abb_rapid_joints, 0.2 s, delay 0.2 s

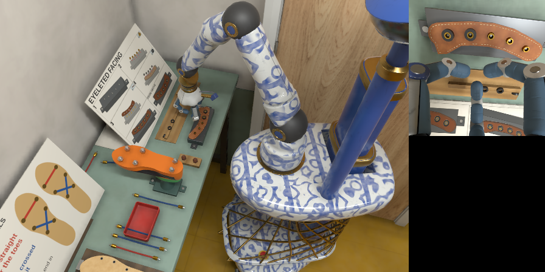R joints 44 28 3 122 -3 30 -83, 349 -254 57, 0 -1 -100, 70 71 -1, 21, tips 0 -19 132, 16 9 133, -16 9 133. Torso joints 529. Base. Camera 328 662 1178, -1 -58 -81, -100 7 -3
MoveAbsJ [43.6,28.0,2.9,121.8,-3.3,30.2,-83.4], vmax, fine, tool0;
g_MoveTo 21.2;
Set_thumb [0.0,-18.5,132.4];
Set_index [15.7,9.2,132.8];
Set_middle [-16.5,9.4,133.2];
Set_torso [529.4];
Set_base [0.0,0.0,0.0];

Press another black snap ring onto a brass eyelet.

MoveAbsJ [37.6,35.9,3.3,107.6,-3.7,36.4,-78.1], vmax, fine, tool0;
g_MoveTo 22.9;
Set_thumb [0.0,-19.0,132.4];
Set_index [16.6,9.8,132.9];
Set_middle [-16.8,9.6,132.2];
